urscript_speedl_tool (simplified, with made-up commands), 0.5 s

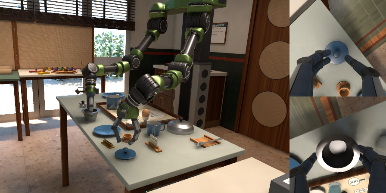R -296 390 1257, 0 100 0, -27 0 96, 96, tips 0 -58 146, 12 55 147, -12 55 147. L -61 377 843, -5 98 -20, -97 0 25, 34, tips 0 26 146, 12 -25 147, -12 -25 147. Base. Camera 448, 1 23 97, 100 -5 0

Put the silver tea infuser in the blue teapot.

right: speedl(in_tool([-0.028, 0.036, -0.166, 0.01, 0.01, 0.10]), a=5)
right: rq_move(91)
right: set_thumb([0.000, 0.000, 0.000])
right: set_index([0.000, 0.000, 0.000])
right: set_middle([0.000, 0.000, 0.000])
left: speedl(in_tool([0.000, 0.000, 0.000, 0.00, 0.00, 0.00]), a=5)
left: rq_move(186)
left: set_thumb([0.000, 0.000, 0.000])
left: set_index([0.000, 0.000, 0.000])
left: set_middle([0.000, 0.000, 0.000])
set_base([0.000, 0.000, 0.000])
